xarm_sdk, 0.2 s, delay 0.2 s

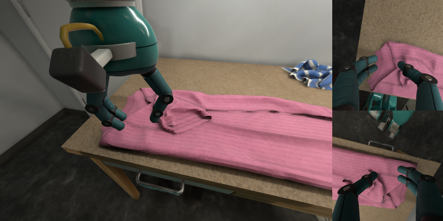R 261 169 906, 1 -1 -100, -63 78 -2, 44, tips 0 -31 145, 12 30 147, -12 30 147. L 409 333 910, 3 -4 -100, 62 -79 5, 44, tips 0 31 145, 12 -30 147, -12 -30 146. Base. Head 34 43. Camera 177 47 1052, 60 41 -68, 56 -83 0
right.set_servo_cartesian([261.3, 168.9, 906.1, -179.0, 0.3, -141.1])
right.set_gripper_position(297)
right.move_thumb(0.0, -31.3, 145.3)
right.move_index(11.5, 29.7, 146.7)
right.move_middle(-11.5, 30.0, 146.5)
left.set_servo_cartesian([409.1, 332.8, 910.4, 177.2, 0.2, 38.1])
left.set_gripper_position(297)
left.move_thumb(0.0, 31.0, 145.2)
left.move_index(11.5, -30.1, 146.6)
left.move_middle(-11.5, -30.2, 146.3)
base.move(0.0, 0.0, 0.0)
head.move(34.4, 42.9)

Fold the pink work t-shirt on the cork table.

right.set_servo_cartesian([235.4, 247.5, 889.0, -179.4, 0.9, -153.8])
right.move_thumb(0.0, -31.4, 145.3)
right.move_index(11.5, 29.8, 146.6)
right.move_middle(-11.5, 29.5, 146.4)
left.set_servo_cartesian([430.6, 335.5, 894.4, 179.1, -0.6, 25.8])
left.set_gripper_position(298)
left.move_thumb(0.0, 31.2, 145.1)
left.move_index(11.5, -30.2, 146.5)
left.move_middle(-11.5, -30.3, 146.2)
base.move(0.1, -0.1, 0.0)
head.move(34.4, 43.1)
